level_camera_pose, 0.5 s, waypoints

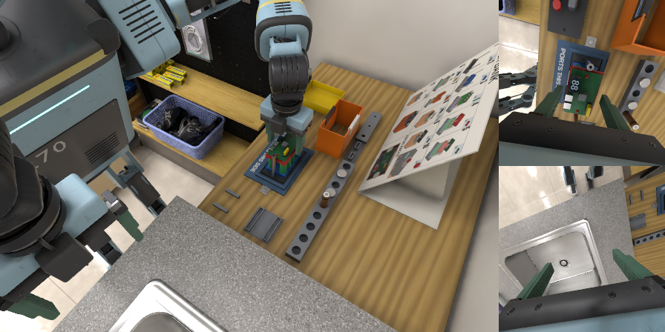R -209 363 124, 0 100 0, 65 0 76, 110. L 55 596 510, 0 100 0, 83 0 -56, 69. Base. Camera 692, -5 80 59, 100 6 0
R448591281500600500565500576110 L514649377500600500583500444069 B500500500

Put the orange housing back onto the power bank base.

L525640384500600500583500444088
